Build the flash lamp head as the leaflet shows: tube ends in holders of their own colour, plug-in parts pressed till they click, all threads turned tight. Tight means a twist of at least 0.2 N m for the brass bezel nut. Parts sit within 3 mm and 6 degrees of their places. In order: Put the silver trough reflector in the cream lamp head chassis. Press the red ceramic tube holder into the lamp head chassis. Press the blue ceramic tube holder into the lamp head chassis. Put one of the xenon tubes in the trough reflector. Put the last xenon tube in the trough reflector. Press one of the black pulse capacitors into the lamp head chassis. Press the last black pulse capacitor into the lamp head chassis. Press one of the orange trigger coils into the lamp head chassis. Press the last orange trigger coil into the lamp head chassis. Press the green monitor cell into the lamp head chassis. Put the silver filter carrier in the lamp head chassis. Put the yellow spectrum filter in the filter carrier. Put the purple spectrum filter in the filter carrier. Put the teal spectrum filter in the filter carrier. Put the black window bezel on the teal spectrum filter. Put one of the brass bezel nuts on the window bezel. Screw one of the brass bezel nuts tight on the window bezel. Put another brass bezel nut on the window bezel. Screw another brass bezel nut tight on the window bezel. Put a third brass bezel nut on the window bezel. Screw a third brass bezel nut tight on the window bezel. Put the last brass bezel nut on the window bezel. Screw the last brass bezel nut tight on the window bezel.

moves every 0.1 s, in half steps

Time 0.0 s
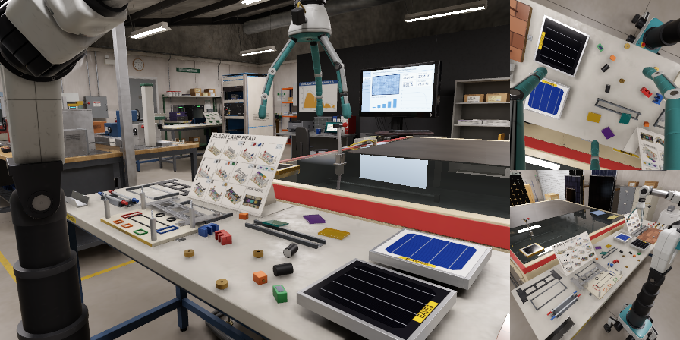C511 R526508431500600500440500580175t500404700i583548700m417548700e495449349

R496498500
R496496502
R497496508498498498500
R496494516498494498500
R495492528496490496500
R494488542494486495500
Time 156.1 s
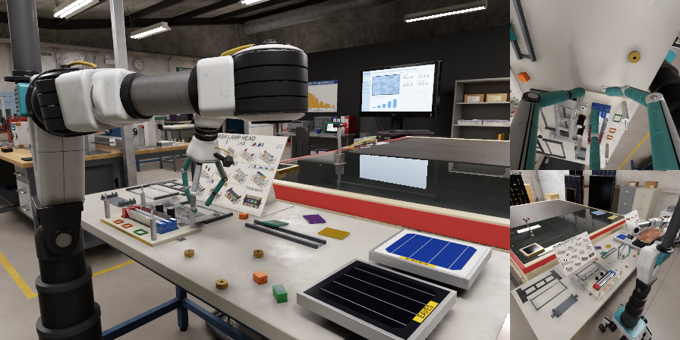C511 R460569477480592534408494461040t500474699i523513700m477513699e503497373

R594524365516524522500
R594524367516524522500
R594526367516524522500
R594528367516522524500
R594530365514522523500
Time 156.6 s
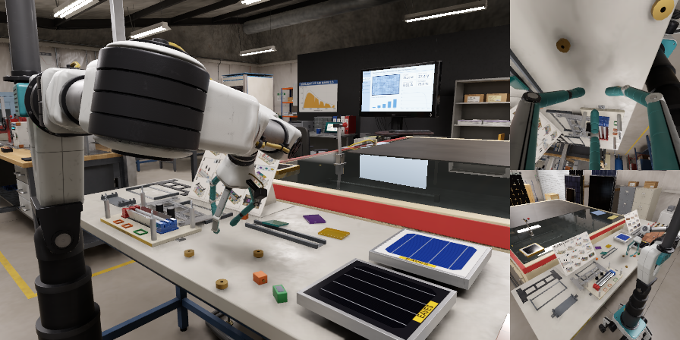C511 R479574451472583548405483475040t500474699i523513700m477513699e473502335

R596530365514522523500
R594530367514522523500e420512454
R589530372514520523500e445518470
R582528383514518521500e466520483
R566522406510514517500e487510491
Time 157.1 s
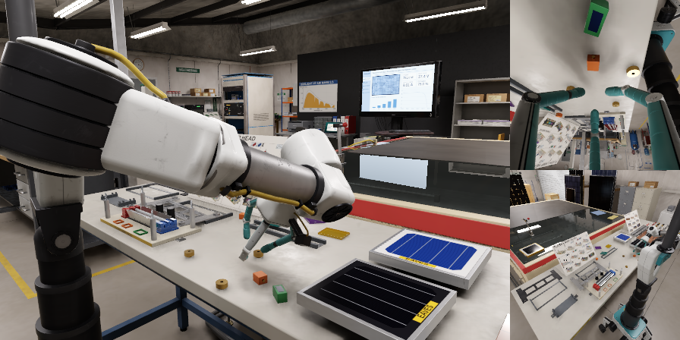C511 R496579429467574559406470485040t500474699i523513700m477513699e457504326

R547518432507510513500e498504500
R526510460e504502500
hold
hold
hold
hold
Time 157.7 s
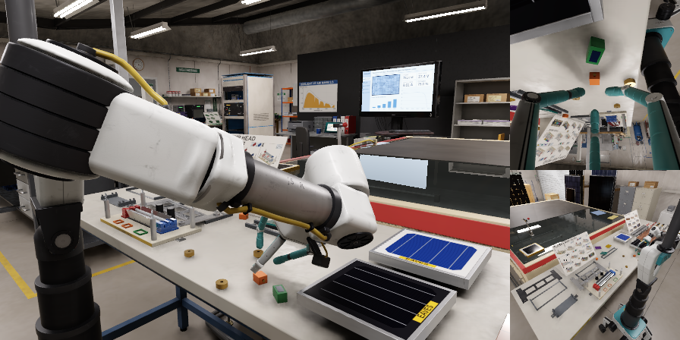C511 R503581420465570562407465488040t500474699i523513700m477513699e457504326

R496498500500500500500
hold
R496504504
R495512508
R493526513
R490536519
R488542521
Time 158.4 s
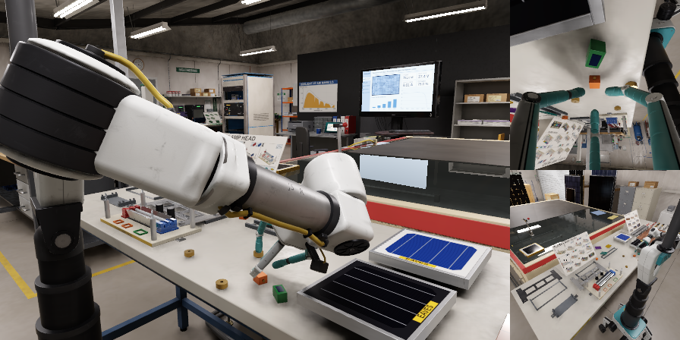C511 R502584421465570563407464488040t500474699i523513700m477513699e458504326

R488544521500502500500
R490538517
R491530513
hold
hold
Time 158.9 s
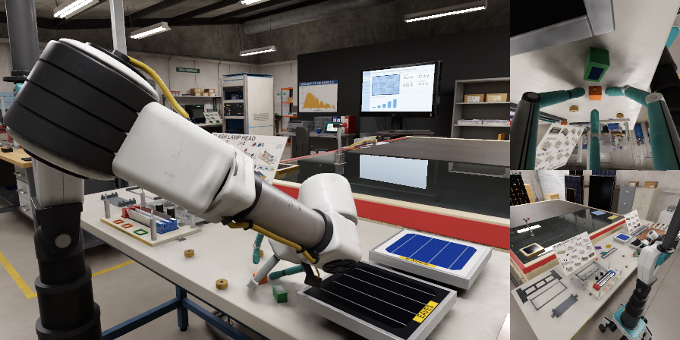C511 R500593425465570563407464488040t500474699i523513700m477513699e462504328

R498500502
Rt500502500i497499500m502499500
Rt500508500i493496500m507496500
Rt500502500i497498500m503499500
Rt500504499i495497498m506497498
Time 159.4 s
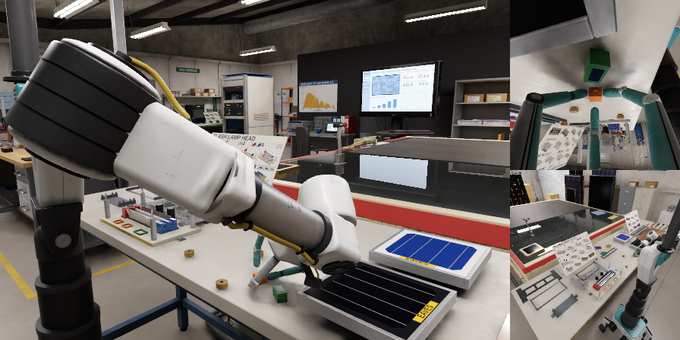C511 R501593425465570563407464489029t500479699i518511700m482510699e462504328

Rt500503500i497498500m502499500
Ri496498500m503498500
Rt500503501m502499501
Rt500501500m501499500
Rt500503499i496496498m503498499
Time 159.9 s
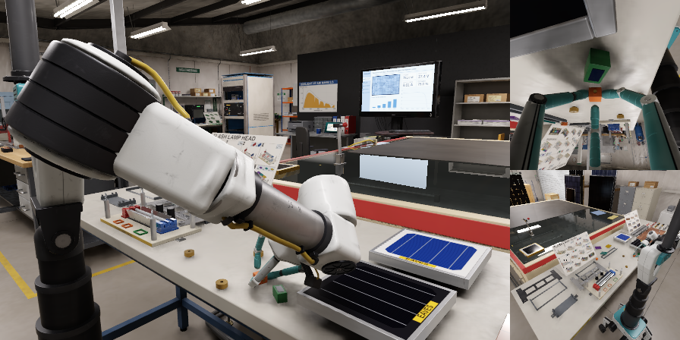C511 R501593425465570563407464489024t500481700i516510700m485509699e462504328

hold
Rt500505499i495495498m504498499
hold
hold
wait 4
R496496502
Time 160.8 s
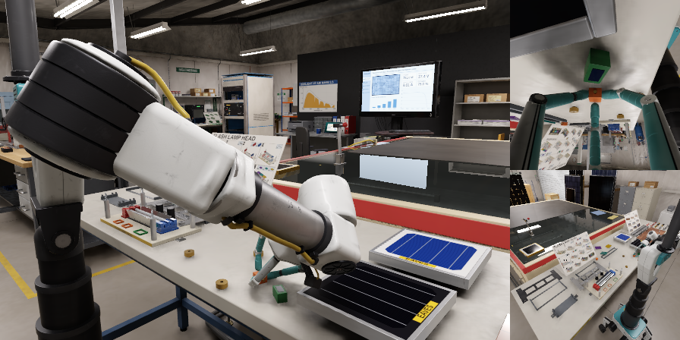C511 R501593425465570563407464489019t500482700i515510699m489506698e462504328

hold
hold
hold
R496494504492500497500
R493490507483500490500
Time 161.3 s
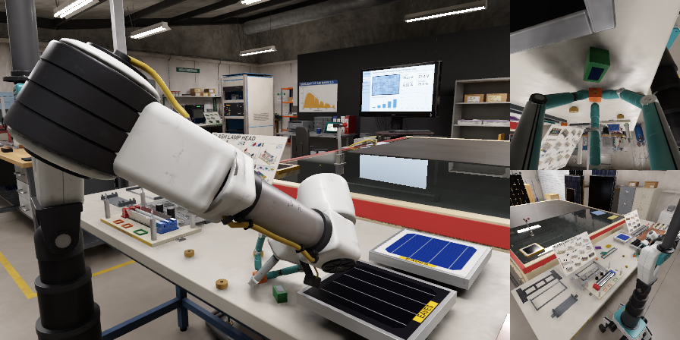C511 R500593425466571562407465489019t500482700i515510699m489506698e462504328

R489484513468498483500
R486480519456498476500
R484478523445498470500e523494512
R485480527437500466500i497494499e544498524
R485482529433500463500
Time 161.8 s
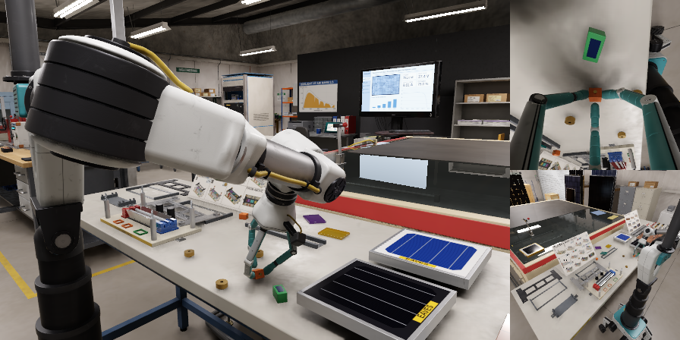C511 R498591427478590538403477496019t500482700i515510699m489506698e464503329

R487488531432500461500
R487492531430500461500
R487498531432500461500
R487500529435502461500
R487504527443502464500e617506638
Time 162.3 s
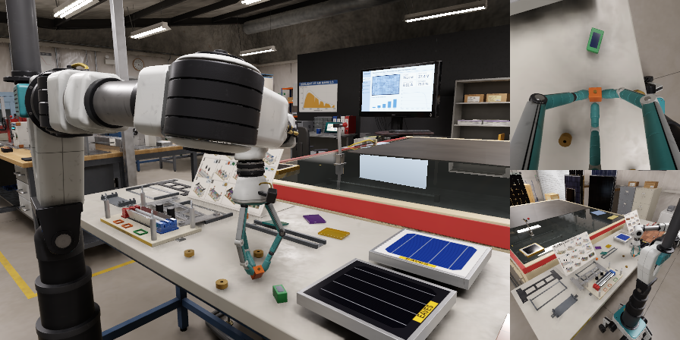C511 R497591430505599489400505500019t500482700i516509699m489506698e486503348

R488502521455500471500e592500626
R490502517466500479500e565504595
R493502511479500488500e536504558
R491502507e517506532
R491502507e507504513
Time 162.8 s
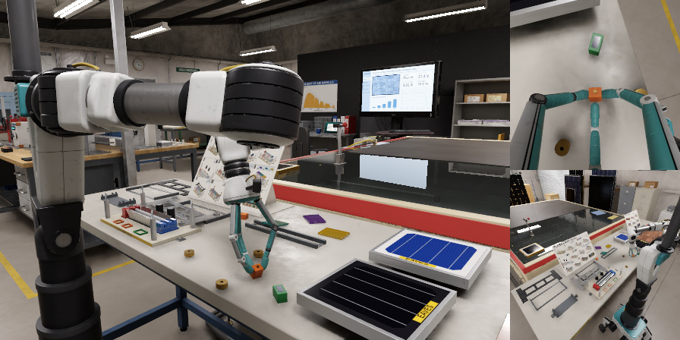C511 R497592431517594471401517498019t500482700i516509699m489506698e500504367

R493502507e503500506
R493502507
R493502507t500503499i496496499
Rt500501500i499499500
R495500506t500499500i501500500
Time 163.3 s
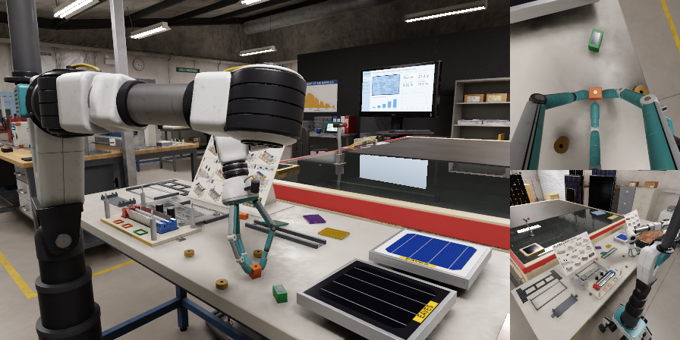C511 R496593433517594471402517498020t500482700i516510700m489506698e501504369

Rt500498500i501500500m499501500
Rt500498500i502501500m498501500
Rt500497500i502501500m497502500
Rt500497500i503501500m496502500
Ri501501500m495503501
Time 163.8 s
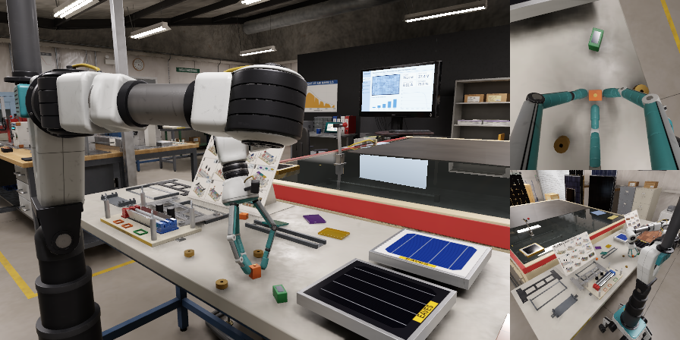C511 R496593433517594471401517498028t500478700i519511700m485508698e502504370

Ri501500500m495503501
hold
Rt500498500i502501500m496502501
R498498498506500503500t500495500i504502500m495503501
R500496496511500507500
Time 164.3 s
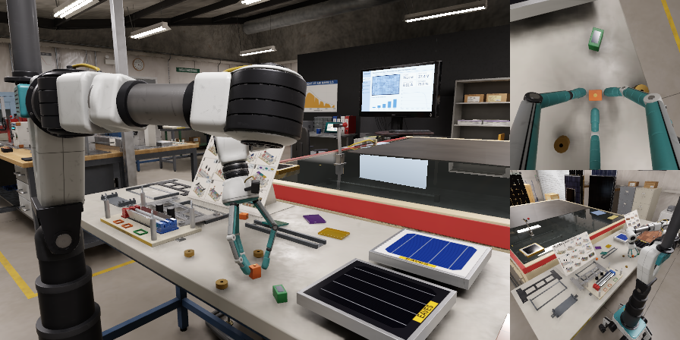C511 R496593433516595472401516499038t500474700i522513700m479512700e501504369

R501494492521500512500
R503492488530502517500
R503494486534502519500
R505494486536502520500
R505494490531500515500
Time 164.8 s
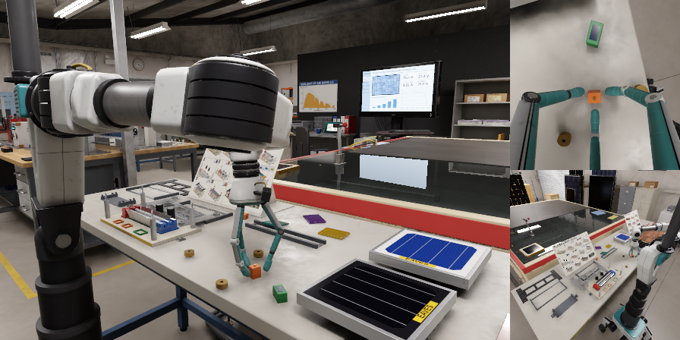C511 R496592432504600491400504502041t500473700i523513700m477513700e491504353

R505494492525500513500
hold
hold
hold
hold
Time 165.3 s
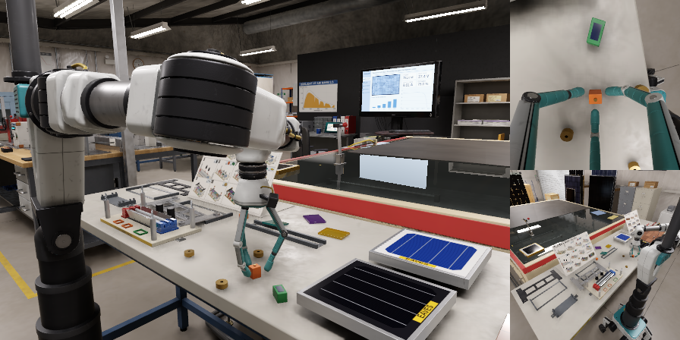C511 R497592432500600500400500502041t500473700i523513700m477513700e485503346

hold
R494498503500498500500
R493498505500494498500
hold
hold
hold
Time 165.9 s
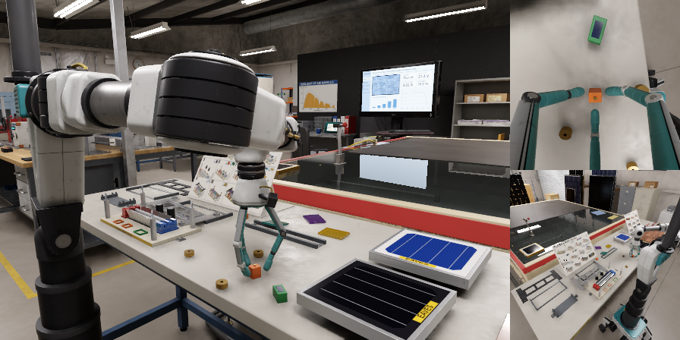C511 R496592432500600500400500499041t500473700i523513700m477513700e485503346

hold
Rt500506500i494497500m505497500
Rt500511500i490494500m510494500
Rt500503499i495497499m505497499
Rt500509497i488493496m511493496
Rt500501500i499499500m502499500
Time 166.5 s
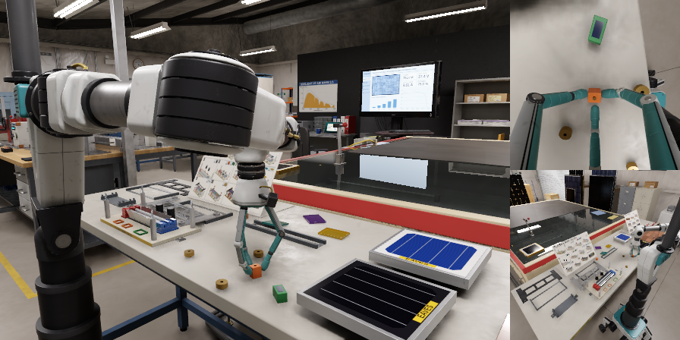C511 R496592432500600500400500499024t500480699i515509699m485508698e485503346

Rt500507499i492495498m507496498
Rt500512497i487489495m511494496
Rt500516494i479486490m518490492
Rt500516495i481485491m514492494
Rt500510497i488489495m507496498
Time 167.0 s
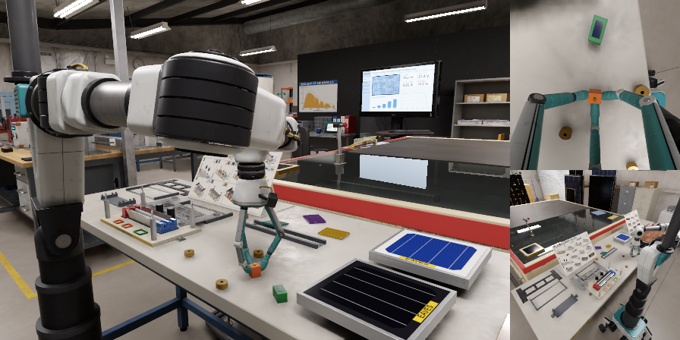C511 R496592432500600500400500499015t500483698i512510699m492504697e485503346

Ri489488495
Ri489487495m507497498
hold
hold
R496478502
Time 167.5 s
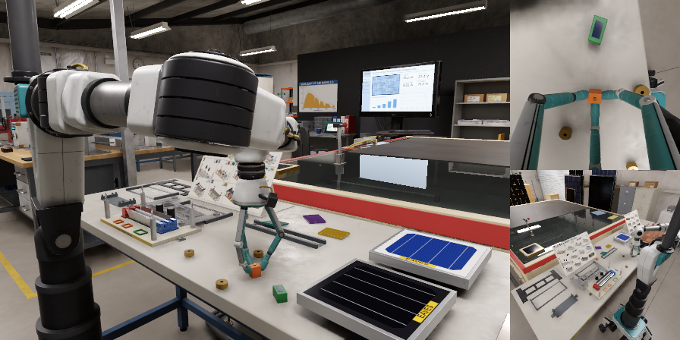C511 R496592432500600500400500499016t500483698i513509699m492505697e485503346

R493458507500498500500
R485434525500490500500
R473424548500478500500i488486494
R454428580500464502500
R437436606500452502500e575482596
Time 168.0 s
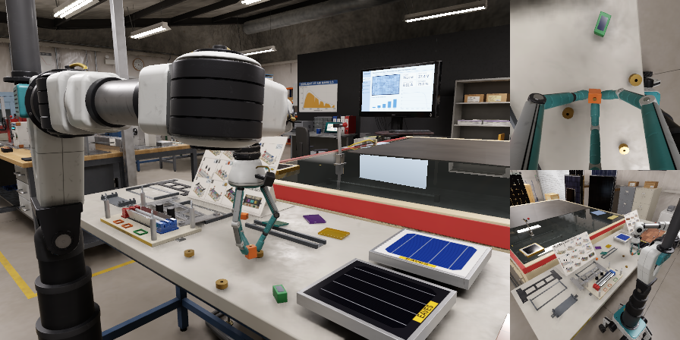C511 R493581438500600500401500490016t500483699i513509699m492505697e489502350

R424450623500442502500
R413460628500438500500
R403470627500434500500
R397476626502434500500
R389484622502432502500e554484670
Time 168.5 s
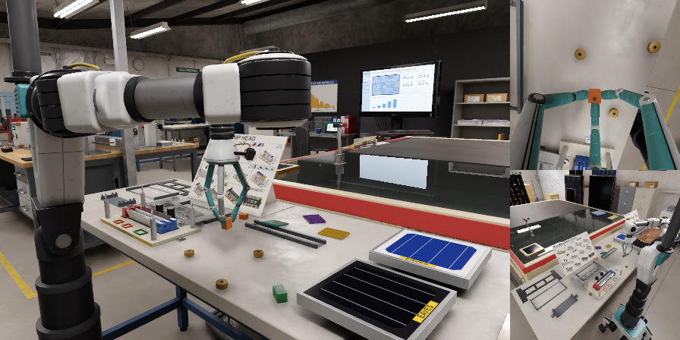C511 R476574463500600500414500450016t500483699i514509699m492505697e506499380

R386488617502432502500i488486494m506498498
R381490611502430502500
R375494604502430502500
R370496598502430502500
R364498593502432500500
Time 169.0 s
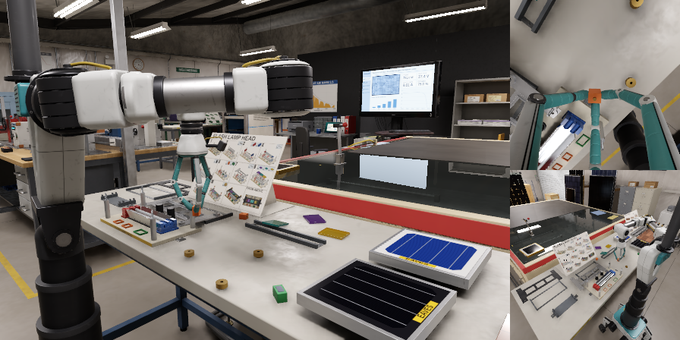C511 R453572485499600500447499415016t500482699i514509699m493505697e511497418

R359502587502432500500e470500680
R355506580502432500500e459500673
R354508574502432502500
R351512566502432502500t500511497i488485494m505498499
R349516559504434502500
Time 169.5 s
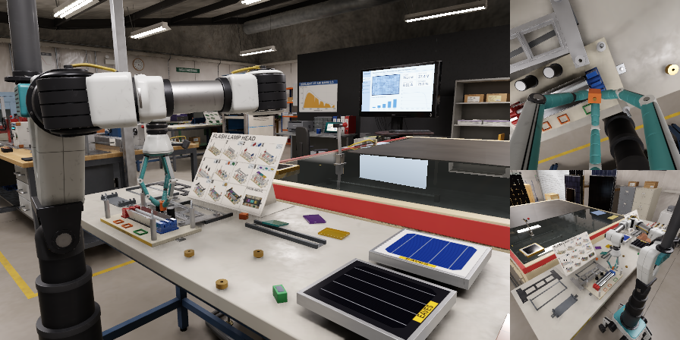C511 R425574501499600499491499400016t500482699i514508699m492505697e501497455

R350522552504436502500
R361532543504444502500
R382540533502452500500
R417546522502468500500
R451546511502480500500
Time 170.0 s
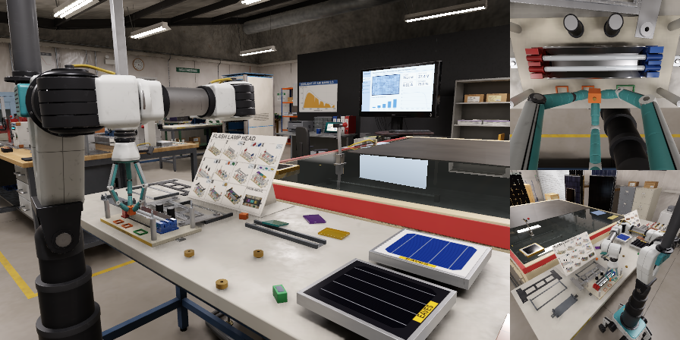C511 R401579508498600500527500404016t500482699i514508699m493505698e484502480

R476534504t500512496m504498498
hold
hold
R498500500
Ri487485493m503499499
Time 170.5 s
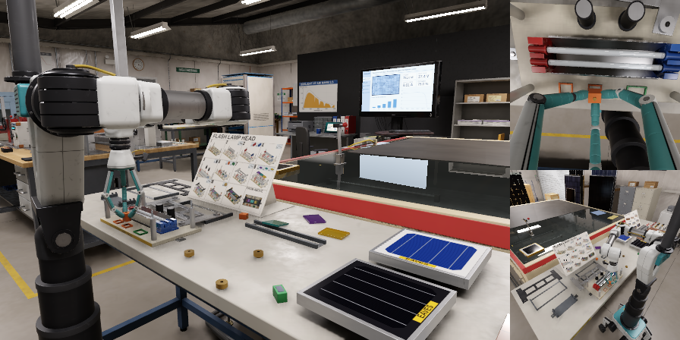C511 R396585509498600501532501405016t500482699i514508699m493505697e482504482

hold
hold
R496506502498502500500
R494512501498504498500
R494518501
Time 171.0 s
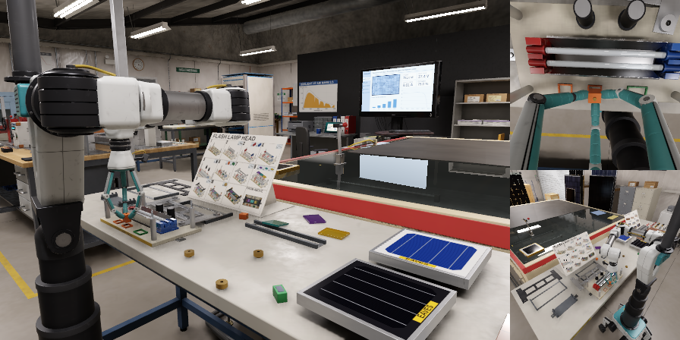C511 R396586509498600500531501405016t500482699i514508699m492505697e482505482

R496516502
R498516502
R498514500
hold
hold
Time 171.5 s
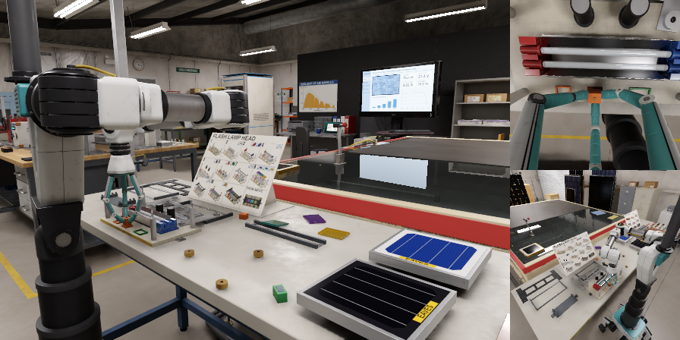C511 R396589509499600500531500405016t500482699i514508699m492505697e481506482

Rt501512496i486485493m502498499
hold
hold
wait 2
R498500502
hold
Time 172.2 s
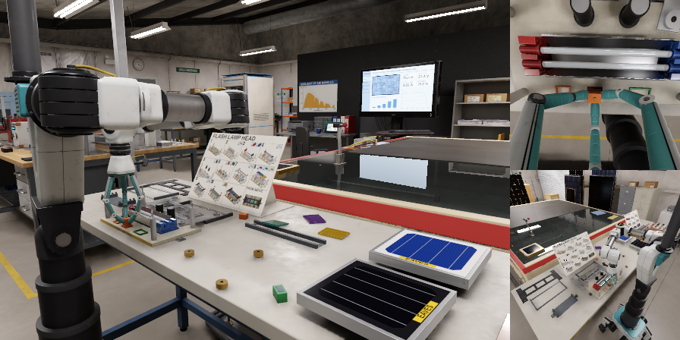C511 R396589509499600500531500405016t500482698i514508699m492505697e481506482

hold
R498506500
R498510500
R498516500
R498518500t501513496i486484493m505498499
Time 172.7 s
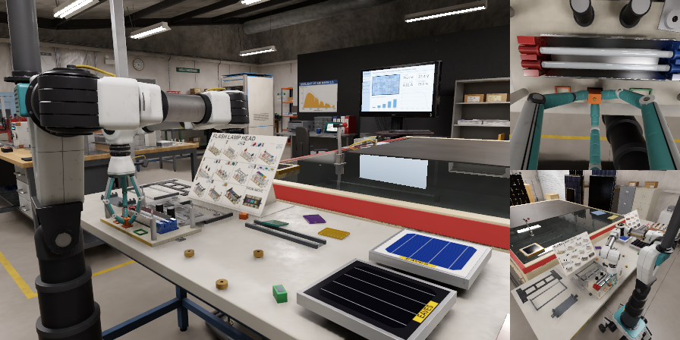C511 R396590509499600500531501405016t500483698i513508698m492505697e481507482

R498518500t501514496i485483493m507496498
Rt501515496i483482492m509495497
R498508502t501515496
R498498502i481488493m513492494
R498492502
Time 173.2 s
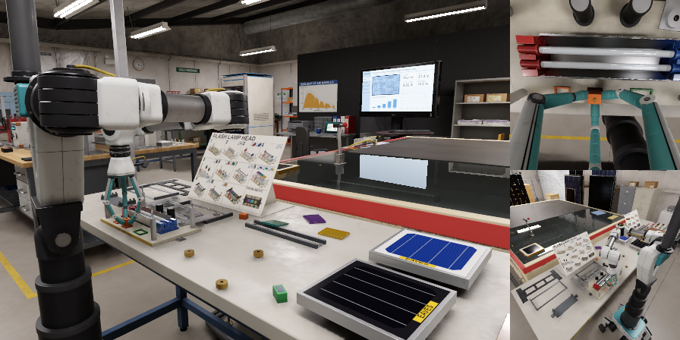C511 R396590509499600500531501405015t500483698i513509698m493505697e481507482

R498488500
hold
R498490500
Ri481486491
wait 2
Rt500507498i490493496m507496497
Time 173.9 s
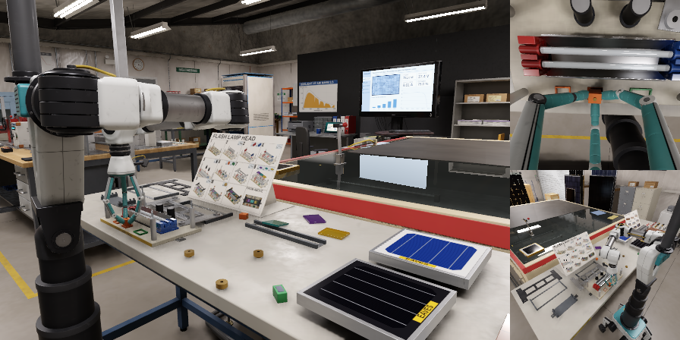C511 R396589510499600500531500405015t500483699i513510699m492505697e481507482

Rt500499500i500500501m501500500
Ri501500500m499500500
Rt500499500i501501500m499501500
Rt500498500i502500499m498501500
Rt500498500i502501500m498501500
Rt500494500i505502500m491505501
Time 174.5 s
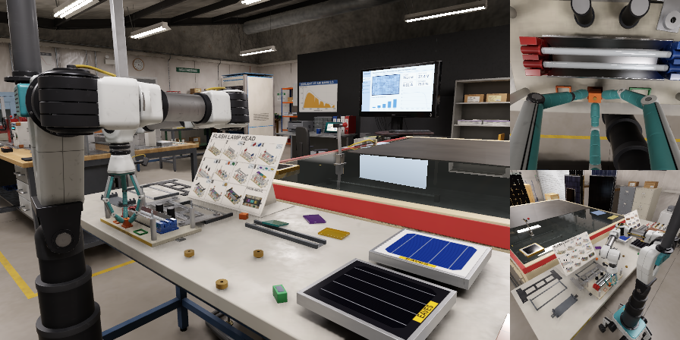C511 R396588510498600500531500405021t500480699i516511699m490506698e481506482

Ri505501500m490505501
Rt500497500m492505501
Ri502500500m496502501
Ri501500500
Rm499501500
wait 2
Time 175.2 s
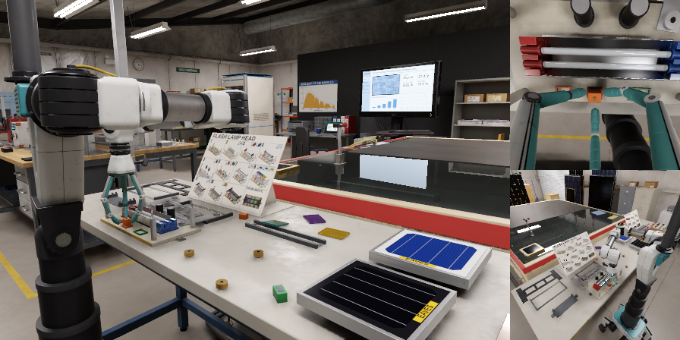C511 R396588509499600500531500405036t500475699i521512699m479512699e481506482

R500482500500502500500m499500500
R510464503500506500500t500497500i504502500m496502500
R535446510500522498500t500494500i506503500m494503500
R565442516498538498500
R598446524498558500500
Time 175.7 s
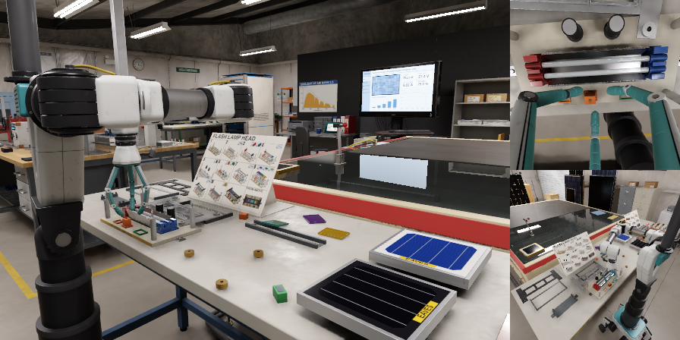C511 R401582511499600500522500402047t500470699i526515699m474515699e484502479

R624454530498572500500
R641462534500582500500
R647468535500586498500
R651474535500588498500
R651480535500590498500e547480414
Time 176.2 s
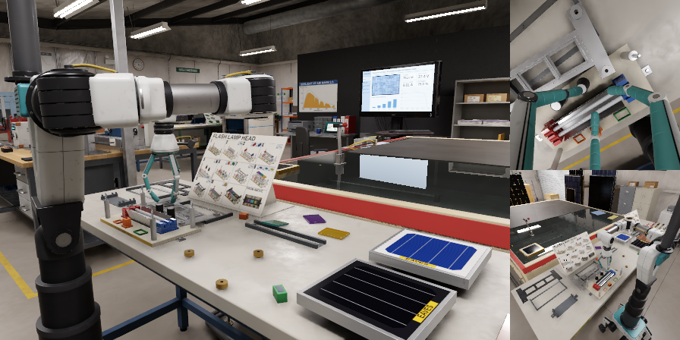C511 R428574517499600500468500405049t500469699i527515699m473515699e498498462

R653486537498590498500e538484425
R651490537500590498500
R651494537500588498500
R651496537500588498500
R651502535500588498500
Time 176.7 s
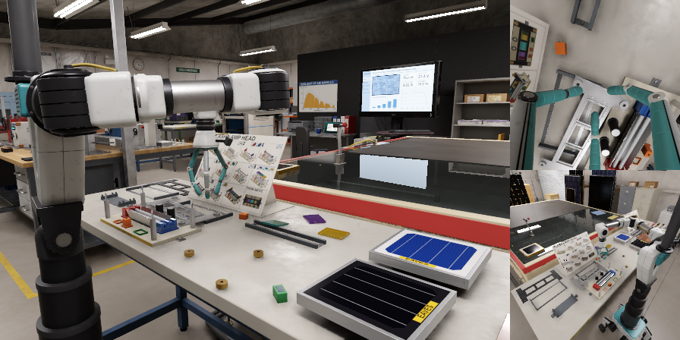C511 R462573526499600500415499447049t500469699i527515699m473515699e504497448

R647510535500586498500
R630524531500576498500
R606536525500562498500
R569544517500542498500
R537544510500524498500
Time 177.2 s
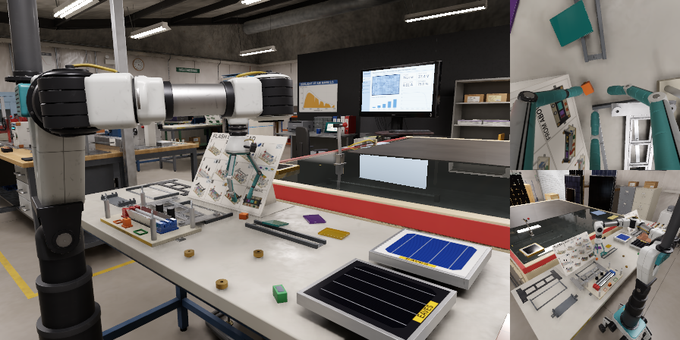C511 R485579531499600500401499489049t500469699i527515699m473515699e506500445

R514532505
R502518502500504498500
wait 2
R498498500
hold
R498500500
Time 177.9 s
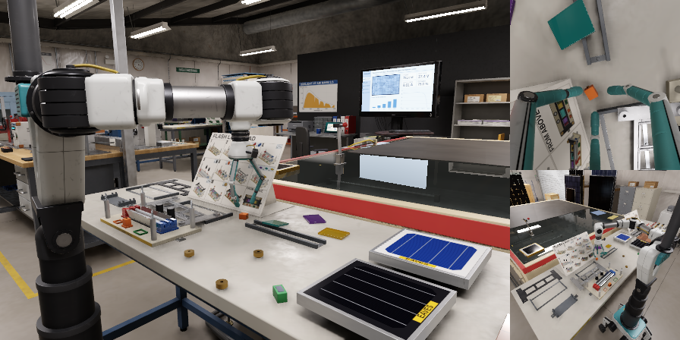C511 R486582532500600500400500492049t500469699i527515699m473515699e506502445

R498508500
R496520498
R498534498500502500500
R498544496
R498550496
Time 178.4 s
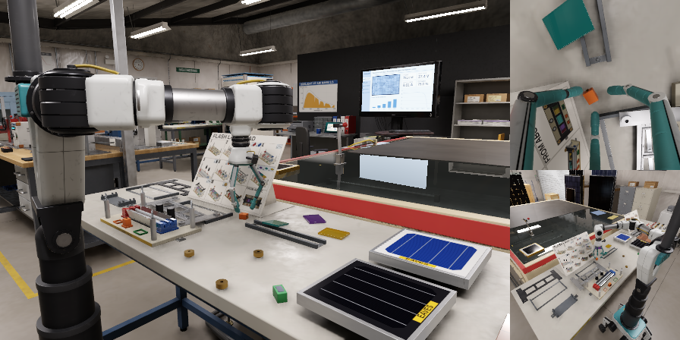C511 R486588531500600500400500493049t500469699i527515699m473515699e506504445

R498548498
R498538500
R496524500
R496512500
hold
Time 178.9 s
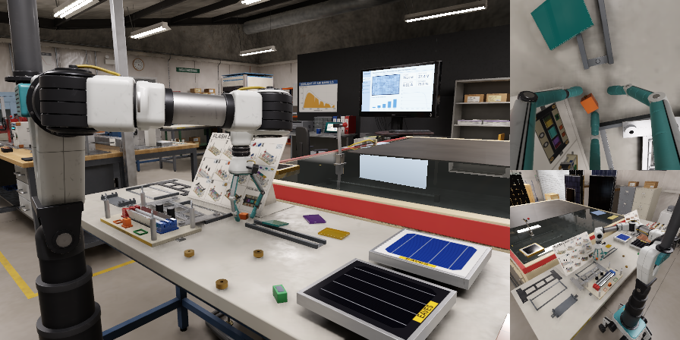C511 R486594531500600500400500493049t500469699i527515699m473515699e506508445

hold
Rt500504500i495497500m504497500
Rt500510500i491495500m509495500
Rt500502500i496498499m504498499
Rt500505499i493496498m507496498
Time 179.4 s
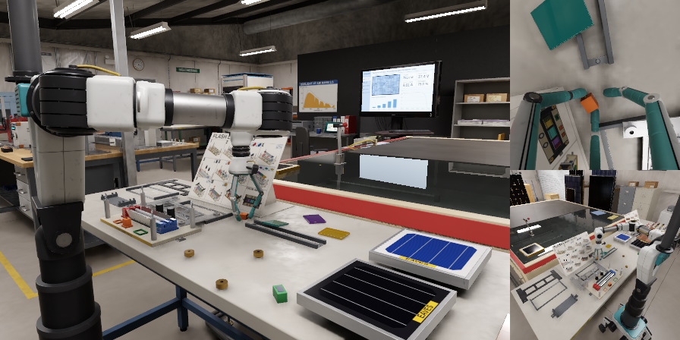C511 R486595531500600500400500493035t500475699i520512699m479512699e506508445

Rt500502500i498499500m502499500
hold
Rt500499500
Rt500502499i496498498m505496498
hold
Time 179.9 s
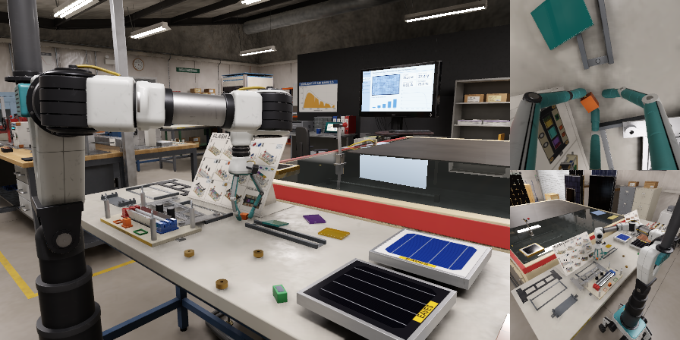C511 R486594531500600500400500493029t500476699i516509698m482511699e506508445

Rt500506499i495497498m506496498
Ri497498500m504497499
Rm503496499
Rm503494499
hold
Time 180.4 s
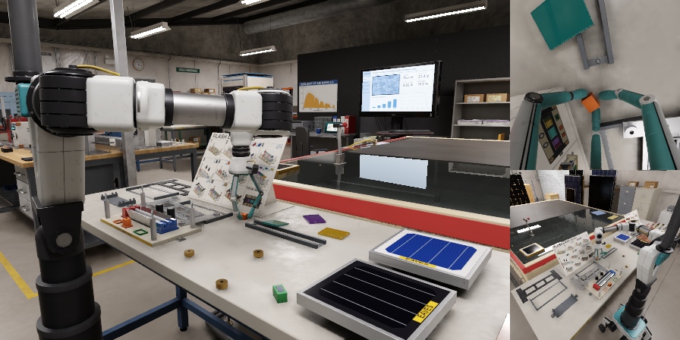C511 R486595531500600500400500493025t500478699i512507697m483512699e506508445

hold
R496486500
R496474498500502498500
R491464489500504500500
R484464480500506500500
